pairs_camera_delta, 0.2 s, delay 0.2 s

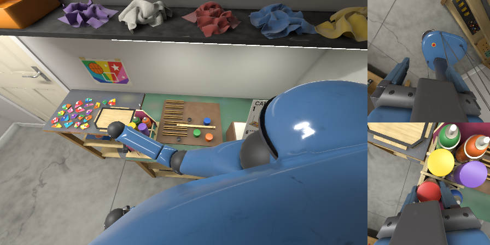R -328 84 799, -15 23 96, 90 -37 23, 53. L -261 494 700, 0 53 85, 86 -43 27, 94. Base. Head -28 58. Camera 1740, 0 -53 -85

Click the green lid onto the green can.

R: position x=+0 y=-4 z=-8 rotation rx=-0.3 ry=+0.1 rz=-0.1 grip=+10 | L: position x=+1 y=+0 z=-1 | base forward=+0 left=+0 turn_left=+0.0 | head pan=-0.1 tilt=+0.0
